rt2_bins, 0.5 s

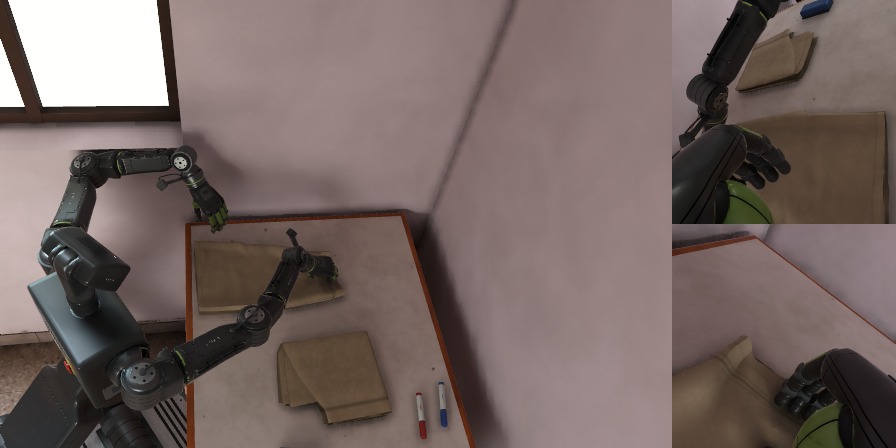R 730 -86 19, 9 11 -99, 93 -37 4, 37, tips 15 21 125, 21 72 126, 4 72 125, -13 73 122, -27 75 109. L 468 185 200, -1 -1 -100, -16 99 -1, 55, tips 15 -12 125, 21 -81 126, 4 -82 125, -12 -82 122, -28 -84 109. Base. Camera -119 -854 1673, 48 42 -77, 76 -64 13

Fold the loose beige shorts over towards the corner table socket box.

0 124 129 127 128 128 128 204 128 133 128 128 121 128 128 124 128 128 122 128 128 123 128 128 128 128 128 128 128 110 128 128 128 128 128 128 128 128 128 128 128 128 128 128 128 128 128 128
